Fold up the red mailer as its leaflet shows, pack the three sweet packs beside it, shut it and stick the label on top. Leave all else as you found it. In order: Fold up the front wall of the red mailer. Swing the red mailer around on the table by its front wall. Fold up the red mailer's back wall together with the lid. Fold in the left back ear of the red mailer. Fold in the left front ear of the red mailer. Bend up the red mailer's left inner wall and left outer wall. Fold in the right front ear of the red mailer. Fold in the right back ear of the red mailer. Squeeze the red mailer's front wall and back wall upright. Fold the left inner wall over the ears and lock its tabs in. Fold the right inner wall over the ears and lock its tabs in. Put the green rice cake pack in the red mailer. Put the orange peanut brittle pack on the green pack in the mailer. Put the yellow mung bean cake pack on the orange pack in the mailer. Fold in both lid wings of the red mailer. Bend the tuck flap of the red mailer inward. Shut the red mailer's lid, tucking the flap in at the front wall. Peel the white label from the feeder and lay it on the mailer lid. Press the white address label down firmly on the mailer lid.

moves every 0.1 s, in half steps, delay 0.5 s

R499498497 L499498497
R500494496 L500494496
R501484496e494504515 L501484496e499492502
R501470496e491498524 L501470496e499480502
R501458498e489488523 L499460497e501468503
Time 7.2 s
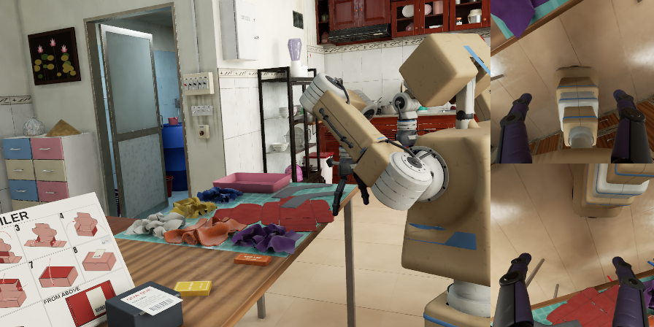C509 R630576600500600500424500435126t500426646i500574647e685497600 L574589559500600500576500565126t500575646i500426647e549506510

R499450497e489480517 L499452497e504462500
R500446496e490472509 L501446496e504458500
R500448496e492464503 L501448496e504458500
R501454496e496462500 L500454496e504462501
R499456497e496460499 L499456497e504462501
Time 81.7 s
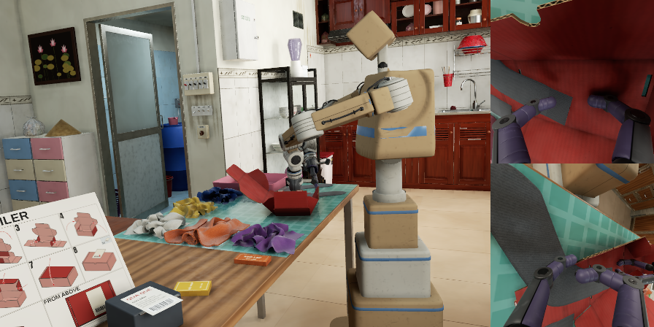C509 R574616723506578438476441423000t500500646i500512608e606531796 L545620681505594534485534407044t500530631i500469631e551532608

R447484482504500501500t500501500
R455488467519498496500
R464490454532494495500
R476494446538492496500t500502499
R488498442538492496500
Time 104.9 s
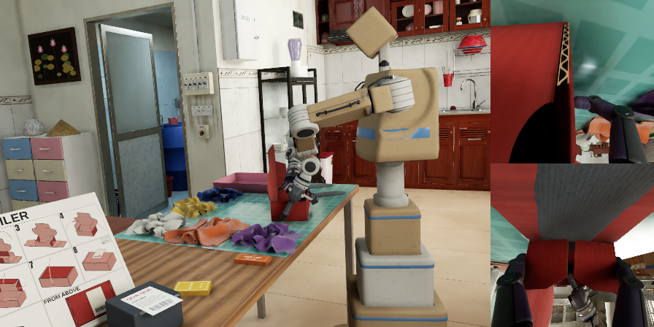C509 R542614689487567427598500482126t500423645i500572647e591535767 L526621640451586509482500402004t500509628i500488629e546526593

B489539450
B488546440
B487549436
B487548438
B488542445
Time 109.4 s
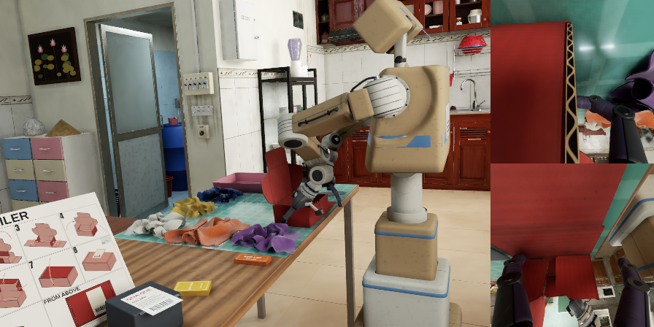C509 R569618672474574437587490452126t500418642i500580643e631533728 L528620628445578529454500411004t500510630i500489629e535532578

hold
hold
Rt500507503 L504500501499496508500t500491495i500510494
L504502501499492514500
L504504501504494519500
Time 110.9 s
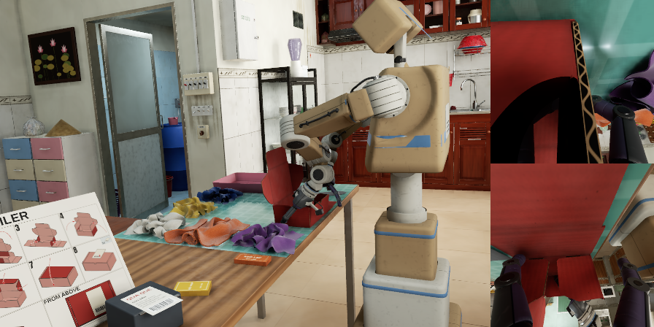C509 R569618672474574437587490452126t500418642i500580643e631533728 L528620628442578525456497410004t500510630i500489629e538533581

L505512498505504498500t500500501i500501500
L505506498499502491500t500502500i500498500
L503500497493502484500t500504500i500495500
L501496498492500482500t500510500i500489500
L503488499493500484500t500511500i500489501
L508462495492500482500t500507500i500493502
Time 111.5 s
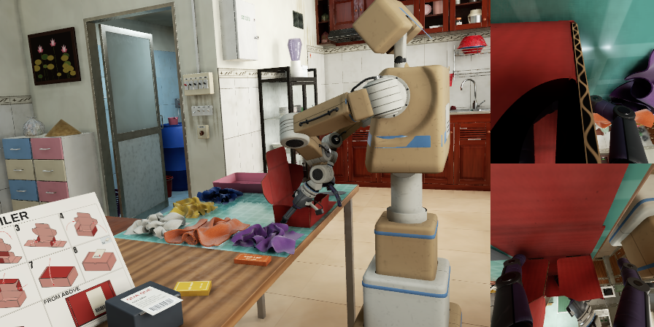C509 R569618673474574437587490452126t500419642i500580643e631533728 L529620628445579526455499411004t500511630i500490629e536531579

R508506497 L516438491491500479500t500501499i500498501e483446493
R513486510 L520422488488500476500e486432497
R521464523498504489500 L523414492487506473500t500494500i500505500e490416498
R520452531500518483500t500502500 L527430508488524476500
R517454533501534477500t500495498 L528452528491544479500
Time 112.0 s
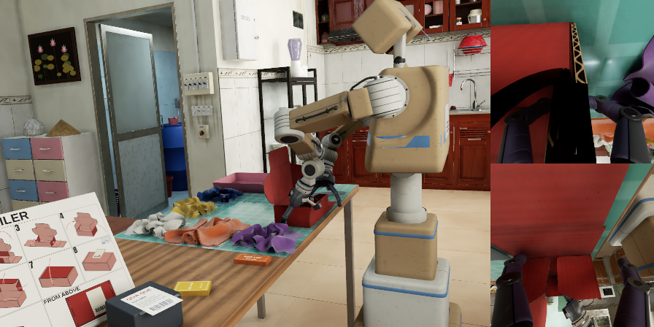C509 R569618673474574437588490453126t500419643i500580643e631533728 L530620628459589521454500411026t500522631i500480629e532526576

R512464528503546471500t500493497 L526470542494556483500t500498499i500503499
R508474523504552467500 L524480548496562488500t500499500i500501500
R507478522506556468500 L523486550498564489500t500499498i500505498
R508478524507558466500e499476504 L524496548500562489500t500501500i500500501
R508478523505556465500 L518532535501546492500t500498499i500504499
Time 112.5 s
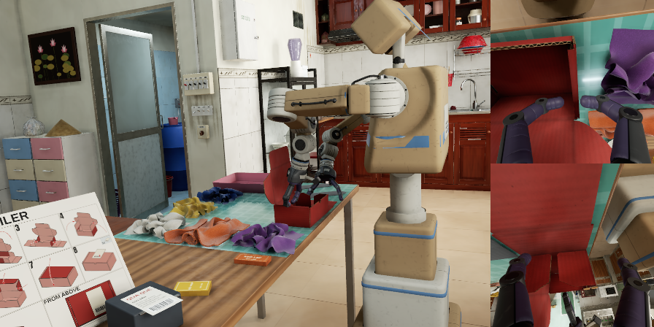C509 R572611678475576440581483445126t500426645i500580643e638527732 L536602628480597514444501417019t500518630i500482630e530509575

R507478520504556467500 L512570520500528494500t500500501i500498501
R507478522506556468500 L506590507501514496500
R505478521507556466500 L503588499
R505478521507556466500 L500568496
R505478521506554468500 L500546496
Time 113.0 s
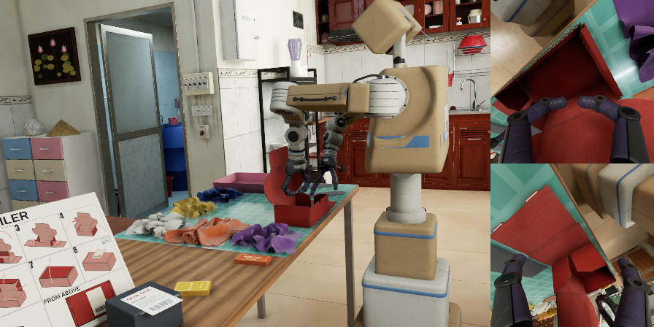C509 R574605686472585455542469415126t500419643i500580643e641523734 L542598640499599516411506455014t500516629i500486629e533507580

R505482519505546472500 L501534496
R506486513504536478500 L501530496
R502490505502520488500 L501518496
hold
Li500502500
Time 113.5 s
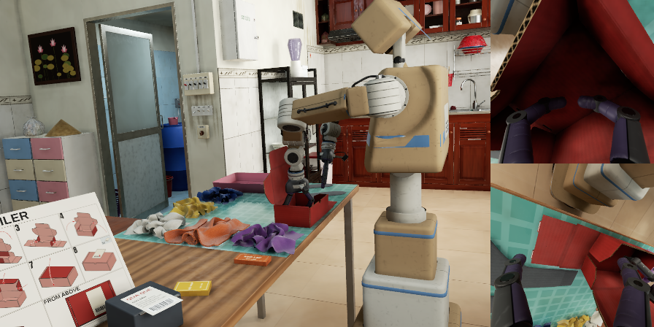C509 R576600693480594472484469406126t500419643i500580643e637518733 L544618644505599516406510468015t500516630i500484630e538521585

Lt500500502i500505499
Lt500498501i500507497
Rt500501500i500499500 Li500506498
Rt500503502i500497502 Lt500498502i500504499
Rt500505503i500495503 Li500503500
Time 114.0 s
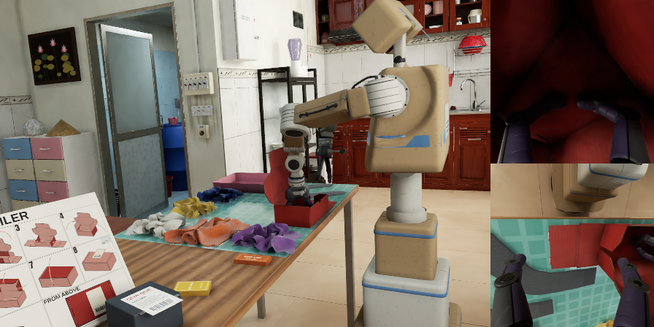C509 R577598696489597478455475414126t500419643i500580643e631516732 L543623644504599517406509468014t500515626i500484629e539525586

Rt500505503i500495503
Rt500504502i500496502
hold
hold
hold
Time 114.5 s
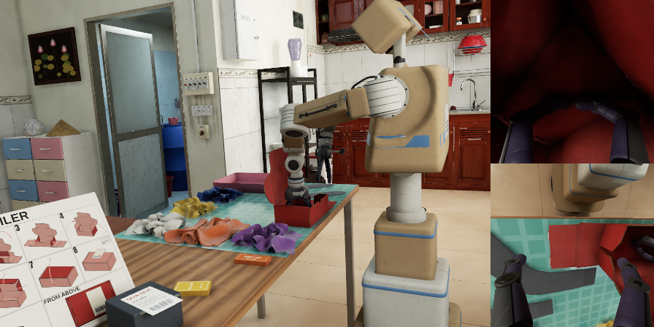C509 R577598696489597478456476414126t500420643i500579644e631516732 L543624643503599516406508467005t500512625i500490627e539525586

R503504499501500498500t500505500i500493500 Lt500502504i500499501
R504512501503500499500t500512500i500487500 Lt500503504i500497502
R506514502503500499500i500488500 Li500496502
R506514502503500499500t500509500i500489500 Lt500504505i500495503
R504514501t500507500i500489500 Li500495503
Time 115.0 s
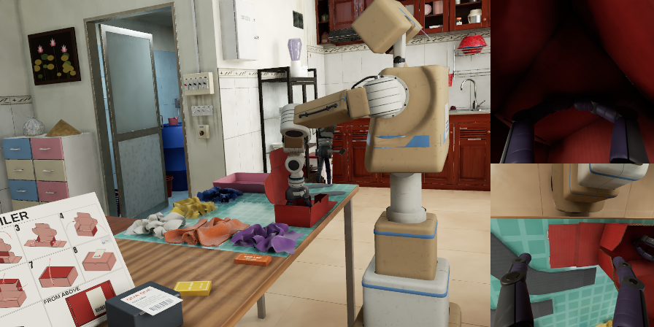C509 R577598696489597478456475414126t500426646i500575646e632516732 L543624644503599517406509468002t500511624i500492627e539525586

R504514501503500499500i500488500 Lt500505505i500495503
R504514501t500505500i500489500
R504514501503500499500t500506499i500489497 Li500495503
R504514501t500507500i500488493
R504514501503502499500t500508500i500487488
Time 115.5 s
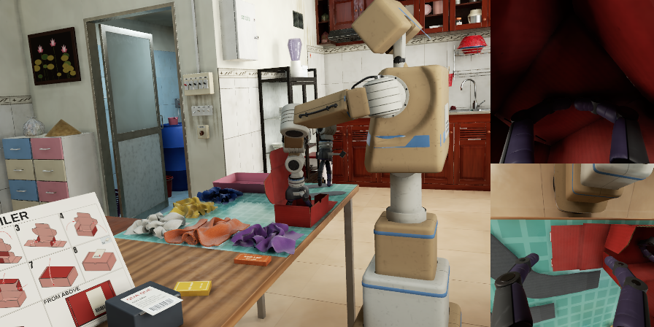C509 R578602697490597480455477413101t500440647i500558647e631518732 L543624644503599517406509468004t500511625i500490627e539525586

R504514501t500508499i500488487
R504516500503500499500t500508496i500496493
R504516500t500508493i500497495
R504516501502500501500t500509490
R504514501502500501500t500511488i500501500e494502498
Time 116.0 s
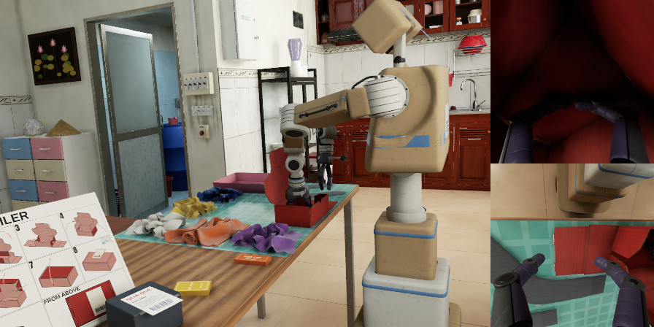C509 R578607698491598482455480413072t500450646i500538640e631520731 L544624644504599517406509468006t500512625i500489628e539525586

R502514501503500499500t500509497i500496499 Le505502508
R502514501t500498502i500499499
R503514499502500501500t500499499 L504508495500500500500
R503510499t500501494
R501508496t500503496i500498500
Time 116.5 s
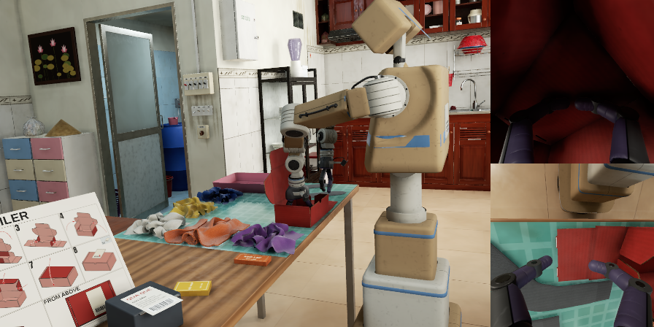C509 R579612699492598483455481413050t500465636i500531631e630522731 L544624644504599517406509468006t500512625i500489628e539525586

R501508496t500504500i500492498
R501508498t500500499i500500501
R501508498t500500498i500503500
R501508498i500505501
R501508496
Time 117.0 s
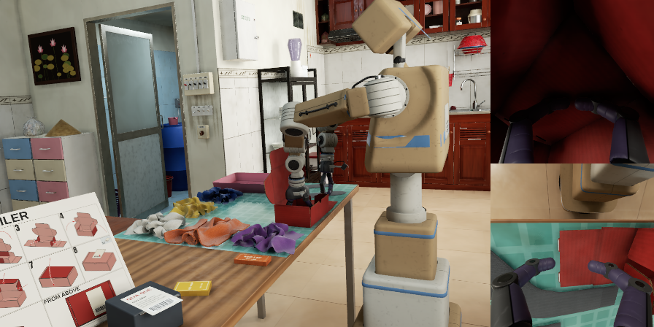C509 R579615700492598484455482413045t500468631i500530630e629523730 L544624644503599516406508468006t500512625i500489627e540524586

R501506496
R501502498
hold
R501498498
hold
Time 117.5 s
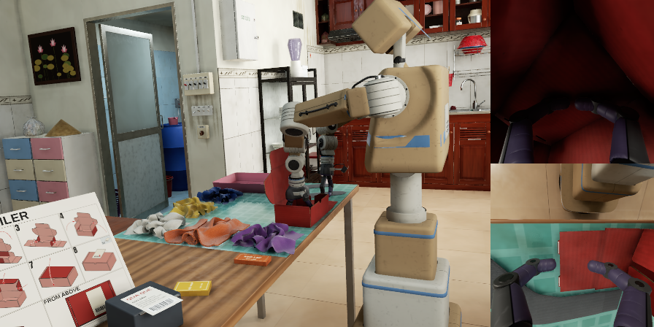C509 R579618700492598484455482413045t500469630i500530631e629525730 L544624644503599516406508468006t500512625i500489627e540524586

R499498497
R498506495
R497514492
R499514491
R497508490
R495502485
R493498480
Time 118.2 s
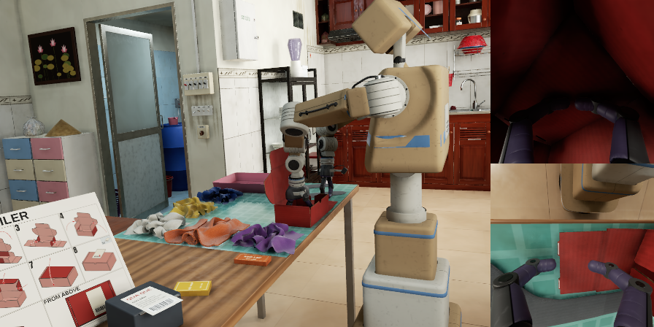C509 R579619699492598484455482413045t500469630i500530631e629525730 L544624644503599516406508468006t500512625i500489627e540524586

R494496483
R496492488500500500500t500504500
R497488490t500506500
R497484490t500507499
R497482490t500508499
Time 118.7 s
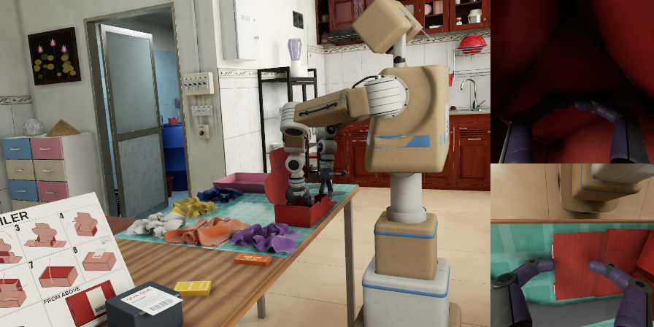C509 R578622697492598485455483413048t500466630i500530631e626528728 L544624644503599516406508468006t500512625i500489627e540524586

R498478489t500510498
R495474485
R492468482t500511497
R489466479t500512497
R487464473t500512497
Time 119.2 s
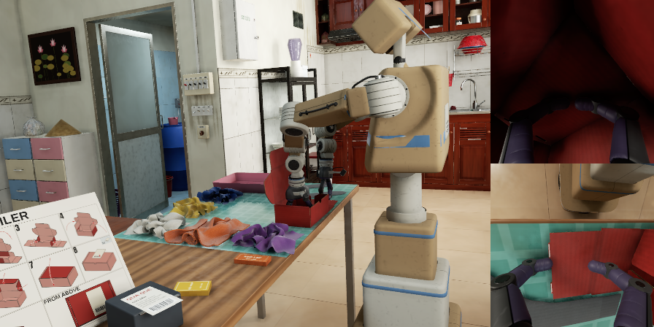C509 R578620697492599485454483413050t500464632i500530631e626527728 L544624644503599516406508468006t500512625i500489627e539524586

R484466470t500513496
R483470466t500513496
R486474469t500502499
R488476472t500494501
R488480472t500493502
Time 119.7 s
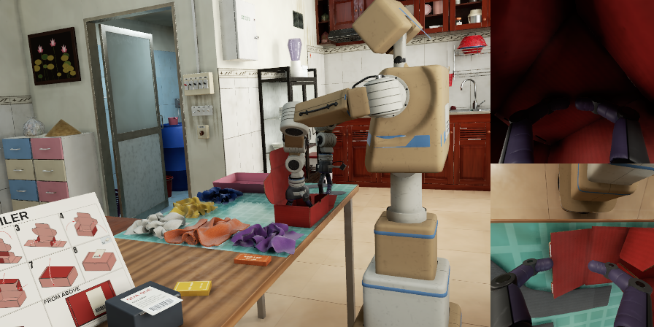C509 R577612694492599486454484413049t500465632i500530631e625523728 L543624643503599516406508467007t500512625i500489628e539524586

R488484472t500495501
R492490482
hold
hold
R503498499
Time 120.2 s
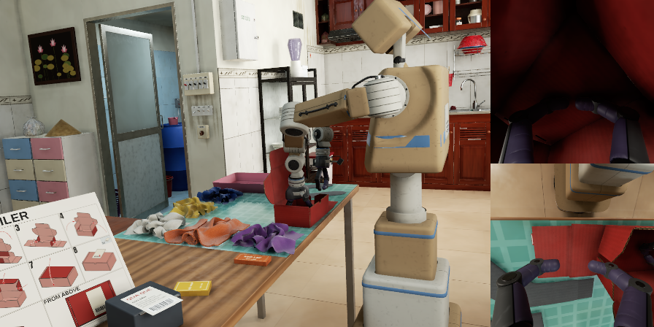C509 R572606686492598485455483413043t500472629i500530631e619521726 L543624643503599516406508467007t500512625i500488628e539524586

R504498501
R515502521e517494511
R527504545
R538508567
R543516571500502500500
R530524550
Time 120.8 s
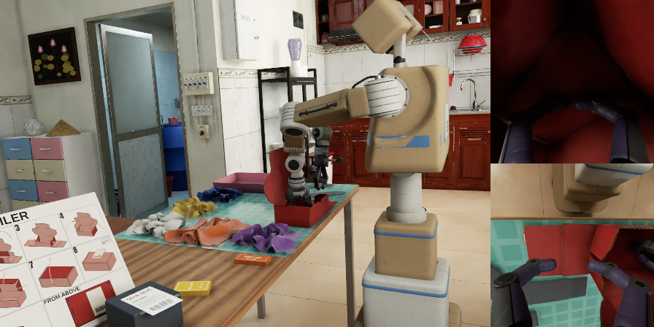C509 R571605684492598485455483413045t500470630i500530631e618521725 L543624643503599516406508467007t500512625i500488628e539524586

R514530525
R503532503
R498532493
R497530490
R497526490
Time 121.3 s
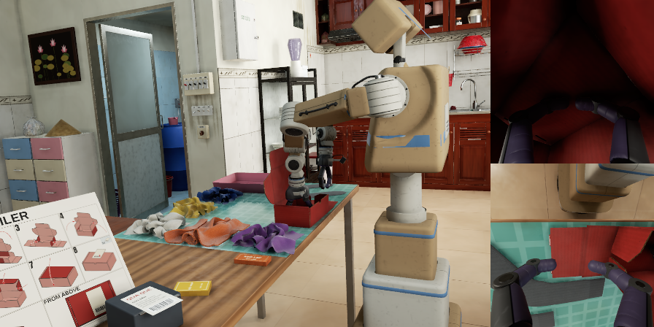C509 R580608699492598484454482413045t500469630i500530631e630521731 L543624643503599516406508467007t500512625i500488628e540524586

R498516493
hold
hold
hold
R498506493
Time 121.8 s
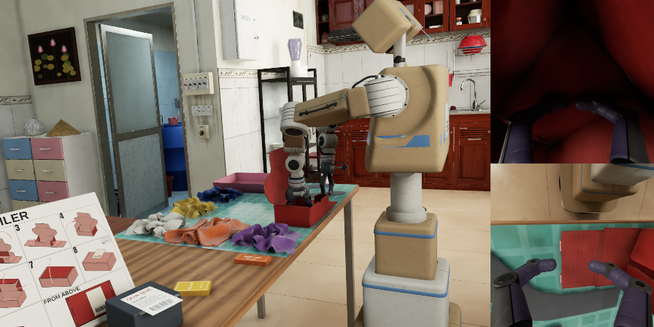C509 R580617699492598485454483413045t500469630i500530631e629525730 L543624643503599516406508467007t500512625i500488628e540524586

R497516490
R499514491
R497508490
R493502484
R492500477
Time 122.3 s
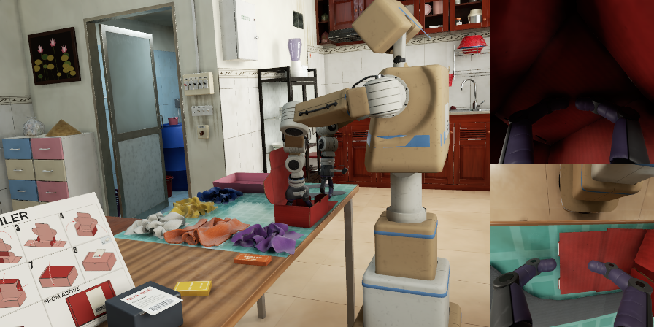C509 R579620698492598485454482413045t500469630i500530631e629527729 L543624643503599516406508467007t500512625i500488628e540524586

R494498483t500500502
R498494489
R500490494
R500486496
R500482496
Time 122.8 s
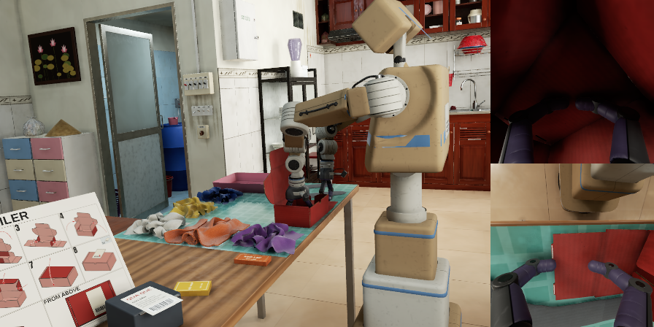C509 R578622696492599485454483413046t500468629i500530631e626528728 L543624643503599516406508467007t500512625i500488628e540524586

R500480496
R498474493t500500499e493482502
R495470490
R495468485
R494468483
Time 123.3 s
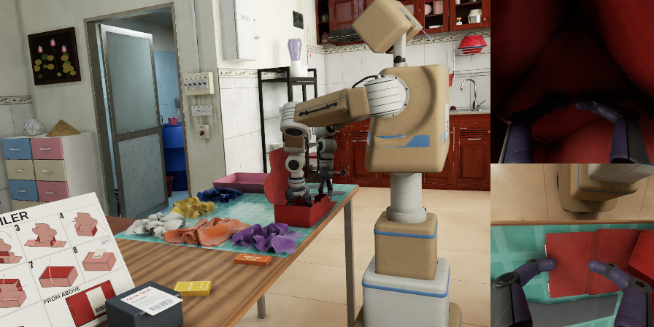C509 R577620695492598485454483413045t500469631i500530631e626528728 L543624643503599516406508467007t500512625i500488628e540524586

R491466479
R489468474
R488472472
R486476471
R486482471
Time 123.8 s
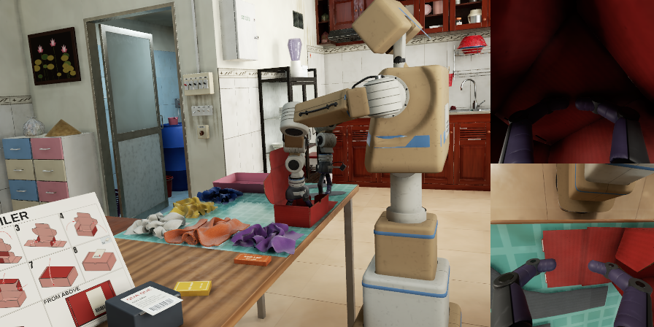C509 R576612692491598485454483413045t500469630i500530631e624523728 L543624643503599516406508467007t500512625i500488628e539524586

R488486472
R492490482
hold
hold
hold
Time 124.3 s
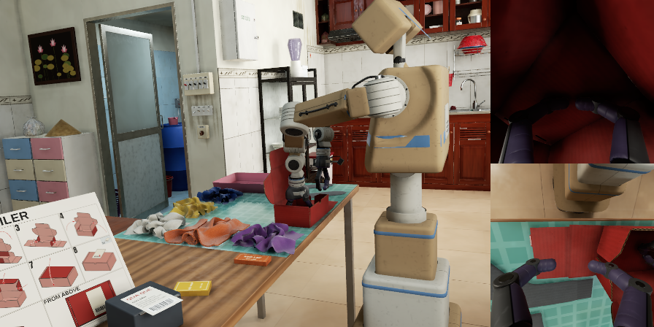C509 R572606685492598485454483413045t500469630i500530631e619521726 L543624643503599516406508467007t500512625i500488628e540524586

R515502523
R529504548
R540508569
R540512574
R530522555
R515532527
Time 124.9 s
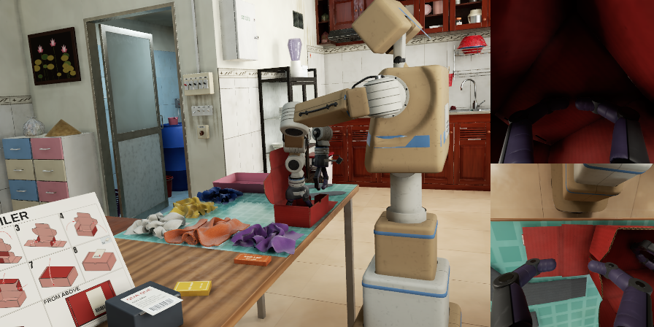C509 R571605683492598485454483413045t500469630i500530631e617520725 L543624643503599516406508467007t500512625i500488628e540524586

R504534506
R498532495e488512493
R495530490
R497528490
R498516493
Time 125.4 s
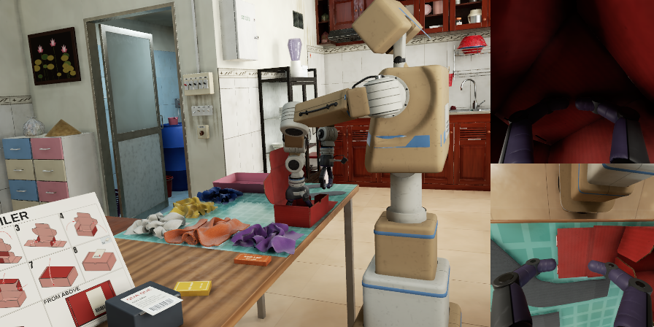C509 R580609699492598484454482413045t500469630i500530631e630521731 L543624643503599516406508467007t500512625i500488628e539524586

hold
hold
hold
R500508494
R499516491
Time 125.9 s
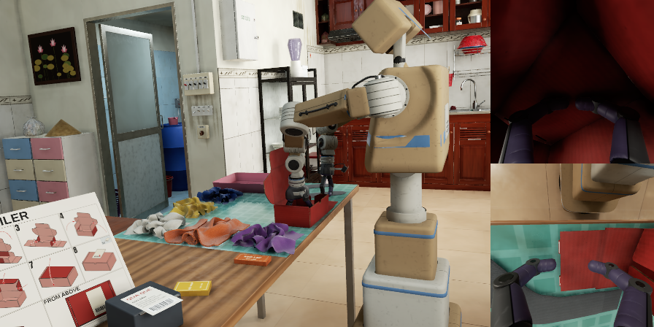C509 R579619699492598485454483413045t500469630i500530631e629526729 L543624643503599516406508467007t500512625i500488628e539524586

R497516490
R497508492
R493502484
R491498479
R493494480
R495492485t500504500
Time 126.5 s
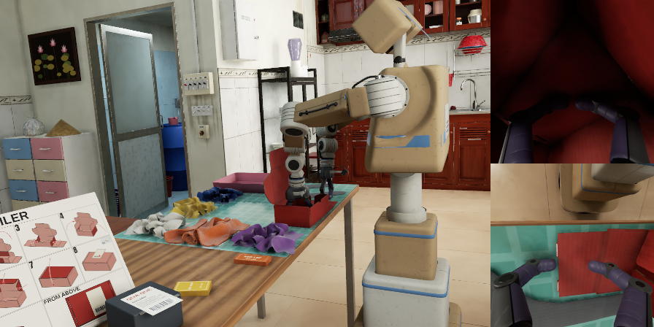C509 R579621698492598485454483413045t500469630i500530631e627527729 L543624643503599516406508467007t500512625i500488628e539524586

R496488488t500507500
R497484490t500509499
R496480488t500510498
R496478488t500511498
R493474484t500512497
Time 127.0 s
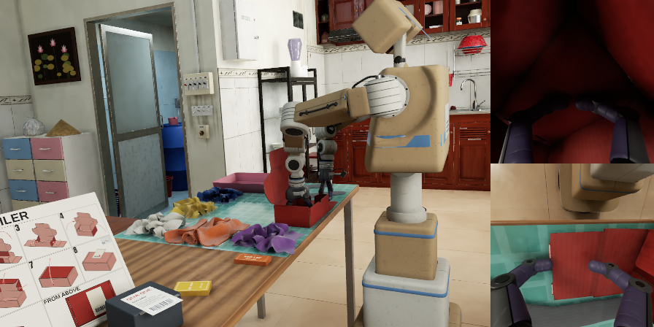C509 R578622696492599486454483413051t500463631i500530631e625528727 L543624643503599516406508467007t500512625i500488628e539524586

R492470482t500513497
R490466477t500514496
R488464472t500515496
R487468473t500508496
R488468476t500496500
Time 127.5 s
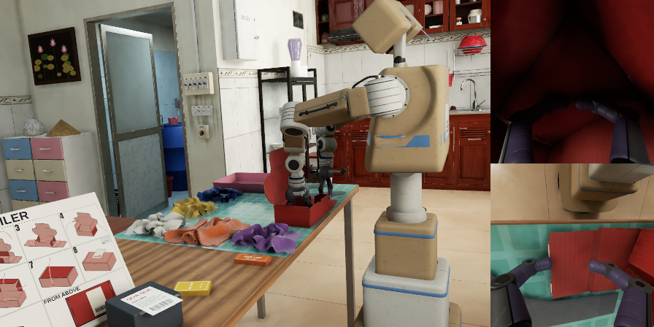C509 R578619696492599486454483413051t500463632i500530631e626526728 L543624643503599516406508467007t500512625i500488628e539524586

R489472474t500493501
R488476472t500494502
R488480472
R488484472
R492492482
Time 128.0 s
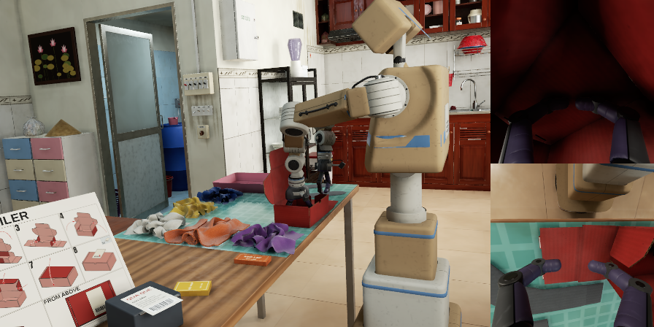C509 R575610690492599485454483413038t500476628i500530631e622522727 L543624643503599516406508467008t500512625i500488628e539524586

R497496490
hold
hold
R515500523
R530504548
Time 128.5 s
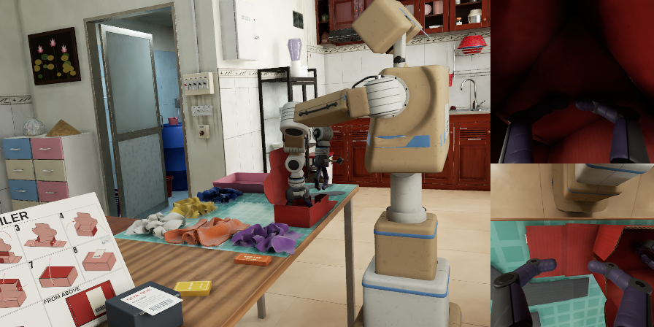C509 R571605684492598485454483413045t500469630i500530631e617521724 L543624643503599516406508467008t500512625i500488628e540524586

R542510568e555494530
R543514572
R531522553
R517530524500502500500
R503532503
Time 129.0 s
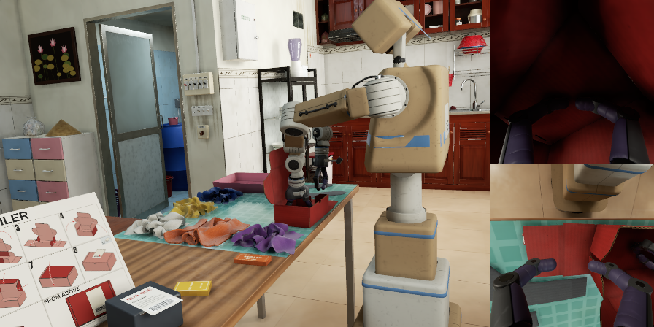C509 R572605685492598485454483413045t500469630i500530631e619521725 L543624643503599516406508468008t500512625i500488628e540524586

R498530495
R497530490
R497528490
R498518493
hold
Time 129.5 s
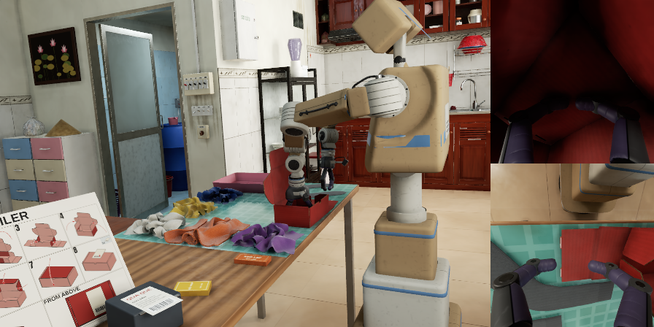C509 R581612700492598484453482413045t500469630i500530631e631523731 L543624643503599516406508467008t500512625i500488628e539524586

hold
hold
R498506495
R497514492
R497514490
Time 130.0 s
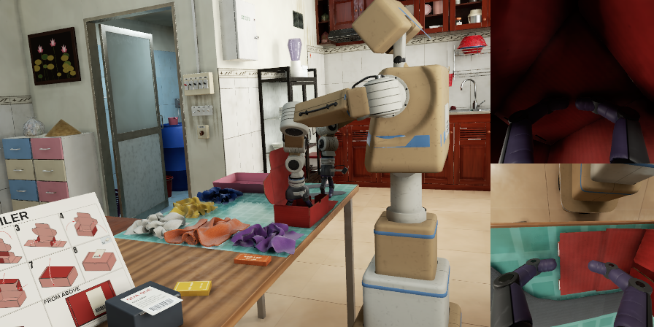C509 R580619698492598484453482413045t500469630i500530631e629526729 L543624643503599516406508467008t500512625i500488628e539524586

R497508490
R494504483
R490498477
R491496479
R495492485
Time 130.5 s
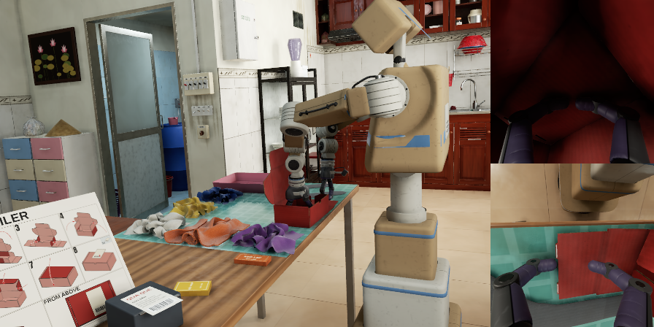C509 R579622697492598485453483413045t500469630i500530631e628528729 L543624643503599516406508467008t500512625i500488628e540524586

R496488488t500507499
R497484490t500509498
R495482490t500510498
R496478488t500511498
R493474484t500512498
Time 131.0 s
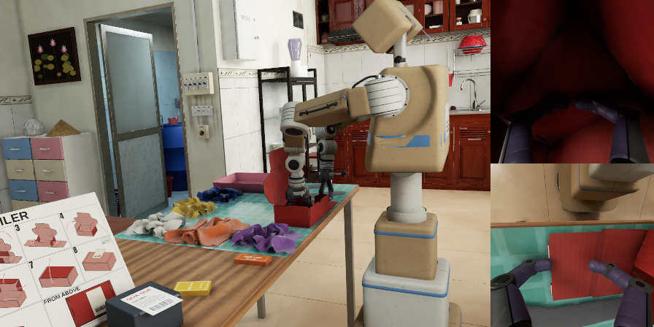C509 R578622695492599485453483413051t500463631i500530631e626528727 L543624643503599516406508467008t500512625i500488628e539524586

R492470482
R490466477t500513497
R488466472t500514496
R485468468t500514496e479480494
R483470466t500513496e476484491
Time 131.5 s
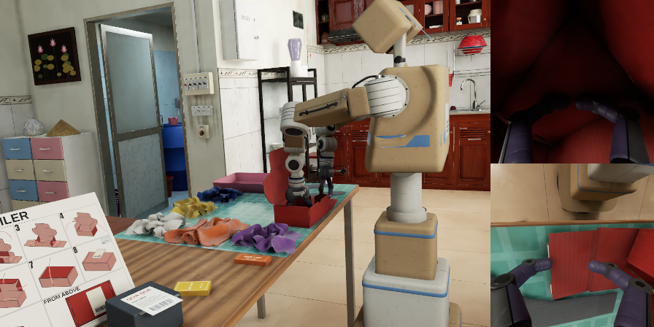C509 R578618695492599485453483413051t500463632i500530631e626527728 L543624643503599516406508467008t500512625i500488628e539524586

R482474465
R482478463
R485484466t500502501
R486486469t500498502
R493490480t500496502
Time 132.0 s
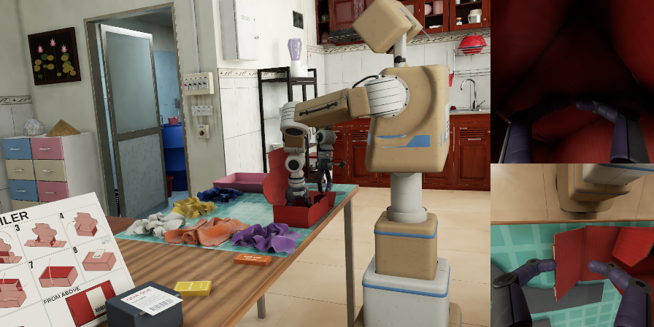C509 R575609690492599486453484413042t500472628i500530631e622522727 L543624643503599516406508467008t500513625i500488628e539524586

Rt500495502
R501498498t500495502
Rt500496502
Rt500497502
Rt500498502
